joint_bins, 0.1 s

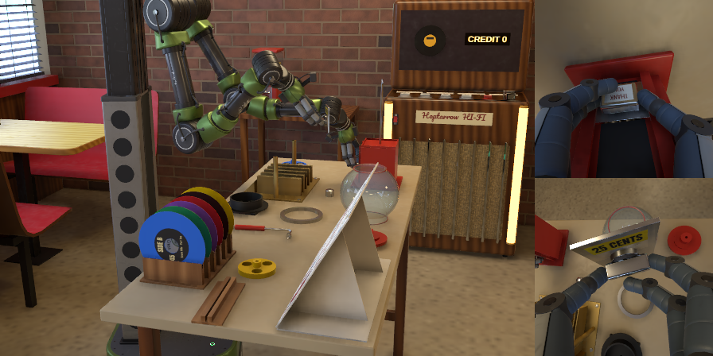R joints 28 4 132 60 -105 89, 521 -301 312, 63 3 -78, -10 -99 -12, 27, tips 0 -25 145, 12 33 146, -12 6 140. L joints -20 24 68 -44 -73 -86, 682 87 73, 30 -7 -95, 46 88 8, 29, tips 0 23 144, 12 -15 144, -12 -31 148. Torso joints 688. Base. Camera 419 -2177 690, -3 96 -28, 100 2 -2

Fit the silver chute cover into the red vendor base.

128 128 128 128 128 128 25 128 128 128 128 128 128 128 128 128 128 128 127 128 129 129 28 128 128 128 128 128 128 128 128 128 128 128 128 128
